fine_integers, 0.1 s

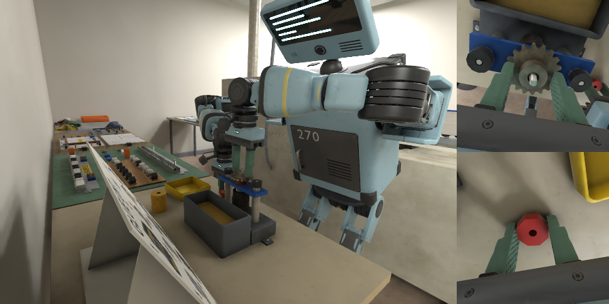R 399 -183 17, 0 0 -100, 1 -100 0, 34. L 472 -2 166, 1 -2 -100, 0 -100 2, 44. Base. Camera 873 472 369, -58 -78 -24, -80 59 2
39856,-18264,1668,-31370,-155,26,3382,47223,-165,16629,31209,46,124,4418,0,0,0

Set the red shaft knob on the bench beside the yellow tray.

39857,-18263,1568,-31375,-180,34,4581,47223,-164,16629,31205,50,129,2318,-4,-8,0
